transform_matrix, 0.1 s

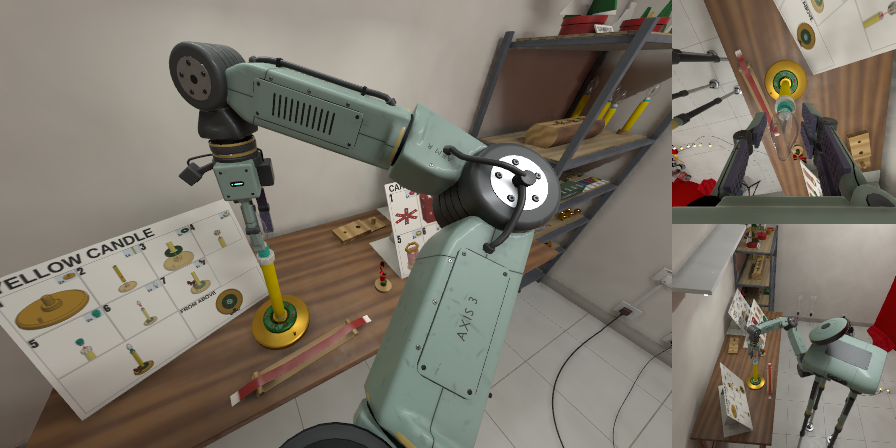R 574 143 1081, -1 -3 -100, 98 18 -2, 45. Base. Camera 243 0 1343, 81 0 -59, 0 -100 0
matrix: -0.183 0.983 -0.013 0.574 0.983 0.182 -0.031 0.143 -0.028 -0.019 -0.999 1.081; gripper: 0.045
base: 0.000 0.000 0.000

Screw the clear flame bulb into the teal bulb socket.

matrix: -0.217 0.976 -0.012 0.574 0.976 0.216 -0.031 0.143 -0.028 -0.019 -0.999 1.081
